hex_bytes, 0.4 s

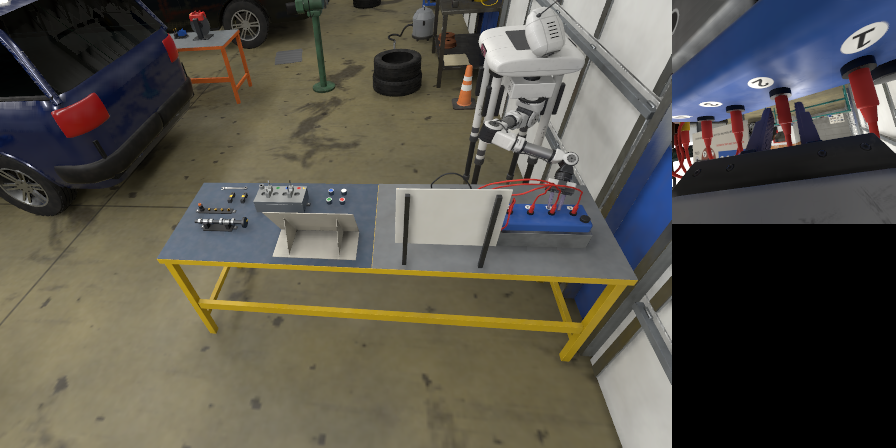R 871 1179 1232, -38 61 -69, 88 2 -47, 30. Base. Camera 1356, -7 69 72, 100 10 0

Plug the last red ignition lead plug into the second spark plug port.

80F7FC71C7F881980A73D800800800
